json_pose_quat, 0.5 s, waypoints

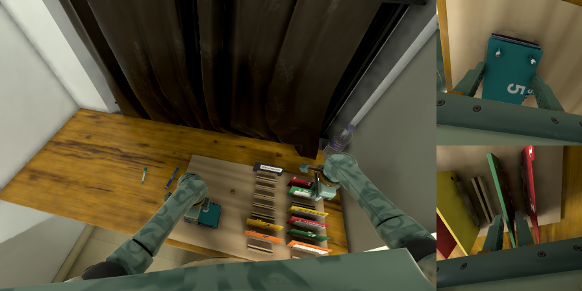R 371 -407 820, 0 0 -100, 95 -30 0, 20. L 344 49 804, 0 0 -100, 95 -31 0, 75. Base. Camera 96 -6 1541, 60 -5 -80, -9 -100 0
{"right": {"position": [0.371, -0.407, 0.820], "rotation": [0.002, 0.807, 0.590, 0.001], "gripper": 0.020}, "left": {"position": [0.344, 0.049, 0.804], "rotation": [0.002, 0.809, 0.588, 0.001], "gripper": 0.075}, "base": [0.000, 0.000, 0.000]}

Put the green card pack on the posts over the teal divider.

{"right": {"position": [0.371, -0.407, 0.819], "gripper": 0.000}, "left": {"position": [0.344, 0.049, 0.798], "rotation": [0.003, 0.809, 0.587, 0.001], "gripper": 0.072}}
